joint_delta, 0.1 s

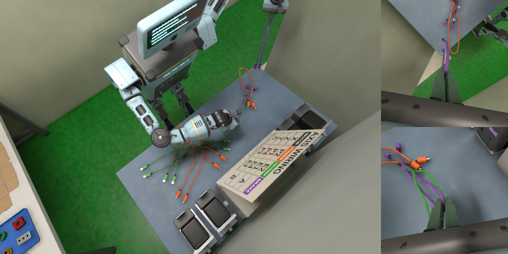R joints 93 10 -83 86 75 -53 -8, 502 138 86, 11 63 -77, 99 -17 0, 6. L joints 44 124 -2 100 124 -106 -48, 303 520 423, -2 3 -100, -82 -58 0, 5. Torso joints 440. Base. Camera 807 -381 1198, -37 23 -90, 64 76 -7

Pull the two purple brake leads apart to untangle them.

R500501500501499501501494 L500500500500500500500495
